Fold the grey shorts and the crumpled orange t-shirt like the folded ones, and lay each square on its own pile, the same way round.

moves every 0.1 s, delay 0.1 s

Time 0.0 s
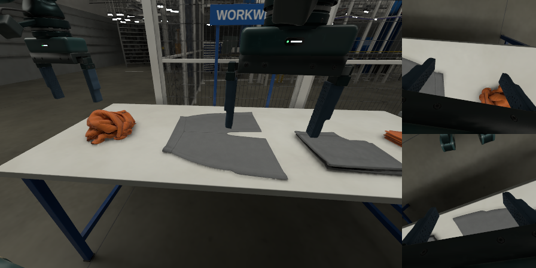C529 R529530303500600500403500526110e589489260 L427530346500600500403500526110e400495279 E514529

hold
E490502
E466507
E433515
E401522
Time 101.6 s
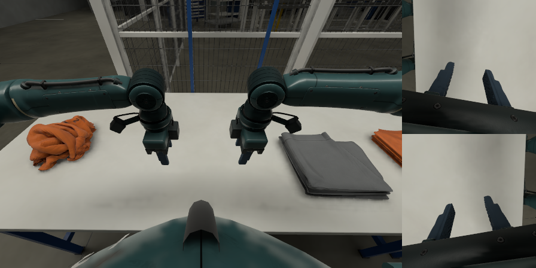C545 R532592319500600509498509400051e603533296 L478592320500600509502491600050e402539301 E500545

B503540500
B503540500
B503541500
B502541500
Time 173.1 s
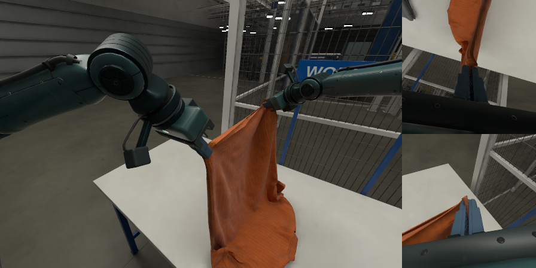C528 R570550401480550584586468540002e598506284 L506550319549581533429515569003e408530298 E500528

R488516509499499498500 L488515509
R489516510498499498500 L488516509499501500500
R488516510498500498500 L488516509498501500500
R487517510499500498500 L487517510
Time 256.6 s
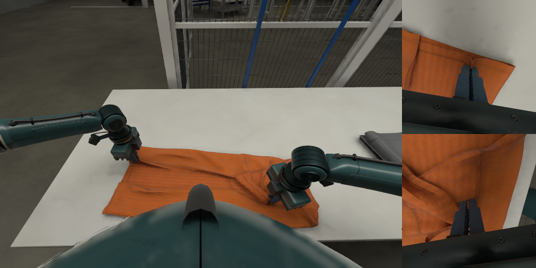C548 R560630292500600500523500403003e628561263 L440630331500600500503500600003e386552284 E500548

R501505496500494499500 L498503494e497497497
L499502496
R500501499500499500500
hold
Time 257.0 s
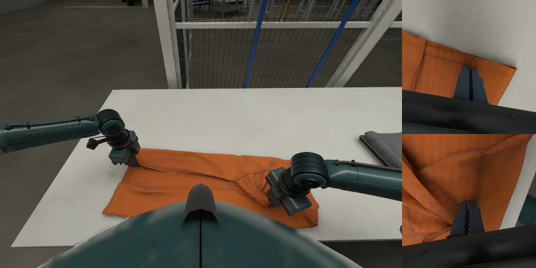C548 R561632290500600500530500405003e628561262 L439632329500600500504500600003e385552283 E500548

hold
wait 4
R500495504 L500498502
R500490508 L501495504
R500488509 L501494505
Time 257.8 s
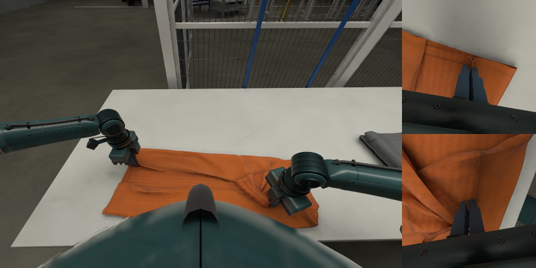C548 R561631291500600500530500405003e628561262 L439631329500600500504500600003e385552283 E500548

R500488509 L501494505
R500487510 L501494505
R500487511 L501494505
R500487511 L501494506
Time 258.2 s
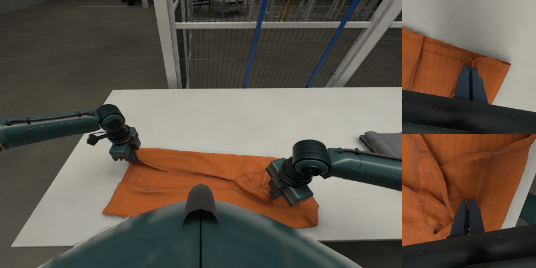C548 R561627294500600500530500405003e628560264 L440629331500600500504500600003e386551284 E500548

R500486512 L501494506
R500485513 L501494506
R500485513 L501494506
R501484515 L502493507
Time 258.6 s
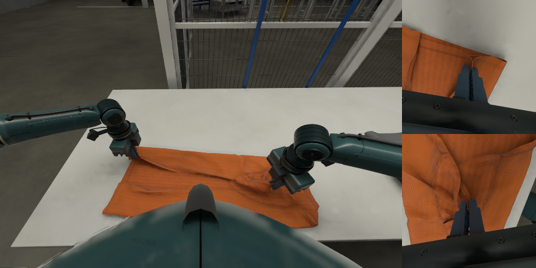C548 R561621299500600500530500405003e628558266 L440626333500600500504500600003e387550285 E500548

R501483515 L502493507
R501482516500499500500 L501494508
R500482517 L501494508
R500481518500499500500 L501493508
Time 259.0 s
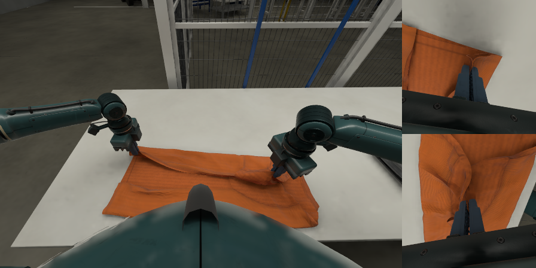C548 R561613306500600500530500405003e626556270 L441623336500600500504500600003e388550287 E500548

R500481518500498500500 L501493508
R500480518 L501493508
R501479519500498500500 L501493508
R501480520 L501494509
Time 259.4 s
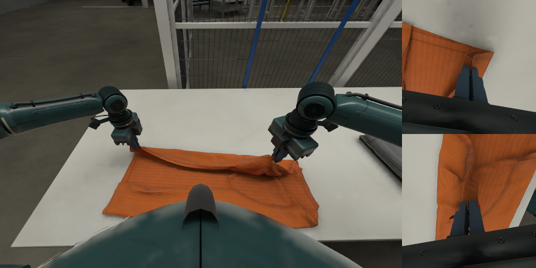C548 R561604315500600500533500405003e624554274 L441620340500600500504500600003e390549288 E500548

R501482519501498500500 L501495508
R501483519 L501495508
R501485519500498500500 L500495508
R501488519 L501496508
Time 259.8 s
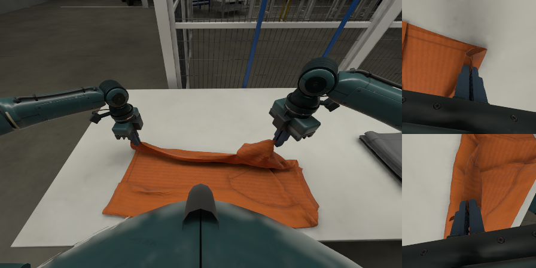C548 R562596322500600500535500406003e622551279 L442618343500600500504500600003e392548290 E500548

R501490520500499500500 L501497508
R501493519500498500500 L501498507
R501495518501498500500 L500498507
R500496518501498500500 L501498507
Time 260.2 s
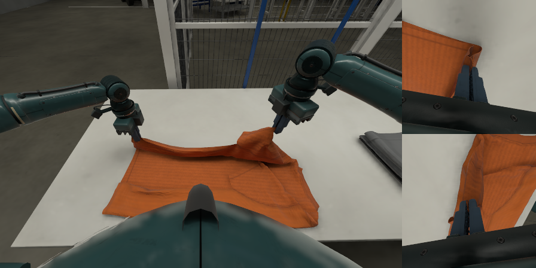C548 R562591331500600500537500407003e618550284 L442616347500600500504500600003e393548292 E500548

R501496518 L501499507
R501496518500499500500e492495509 L501499507
R501497517500498499500e493495508 L500499506
R500498516e492498508 L500499505
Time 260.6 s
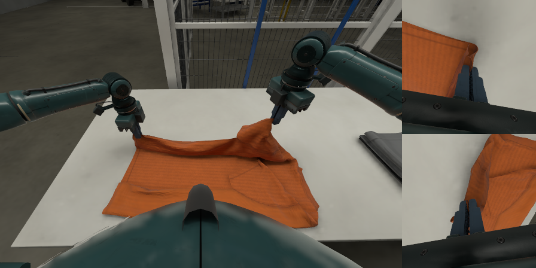C548 R563589339500600500539500408003e615549288 L443616350500600500504500600003e395548294 E500548

R501498516501499500500e493498507 L501500506
R501498515 L501500506
R501499514500499500500 L501500505
R500500509
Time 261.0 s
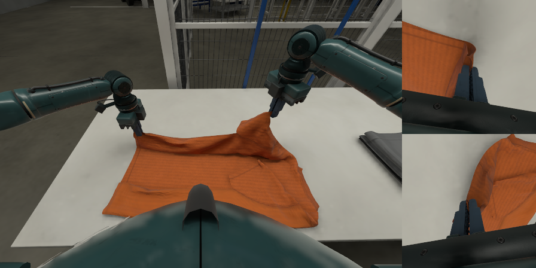C548 R563588347500600500541500409003e611548291 L443615353500600500504500600003e397548295 E500548

R500500503500499500500
L500500500
hold
hold
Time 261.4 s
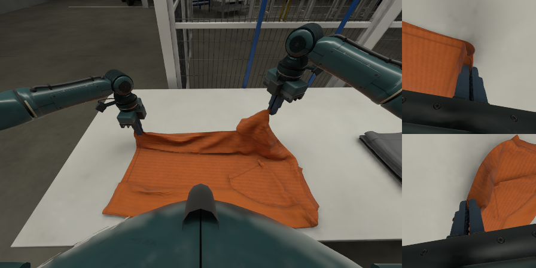C548 R563588349500600500542500409003e610548292 L443615354500600500504500600003e397548295 E500548

hold
hold
L500500499
hold
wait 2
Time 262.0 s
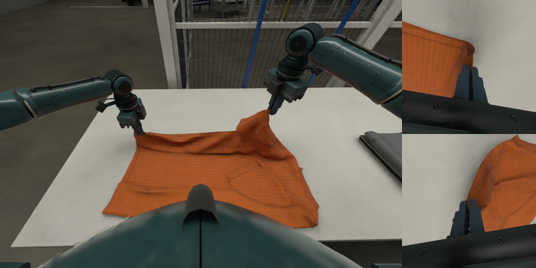C548 R563588349500600500542500409003e610548292 L443615353500600500504500600003e397548295 E500548

hold
R500501505 L500501502
R501502510500501500500 L500502504
R501502514 L500503506
R501503516500501500500 L500504506e504498503
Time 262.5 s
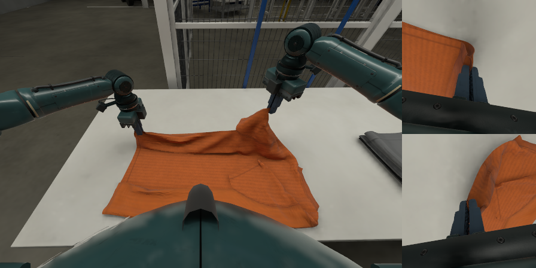C548 R564589352500600500541500409003e609548293 L443616354500600500504500600003e398548296 E500548

R500503518500502500500 L501504507
R500503519 L501503508
R501503518501501500500 L501504507
R501503516501502500500 L500504506
